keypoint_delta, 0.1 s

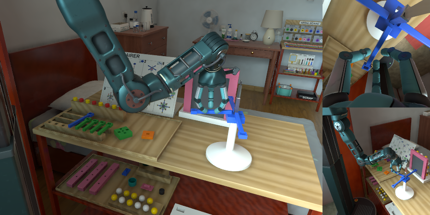R 184 359 781, 9 100 4, -16 5 -98, 28, tips 0 -24 152, 19 11 152, -19 11 151. Base. Camera 1340, 1 42 91, 100 -3 0

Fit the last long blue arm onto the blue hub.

R477479509500501504500501494t500500500i501501500m499501500 B500500500
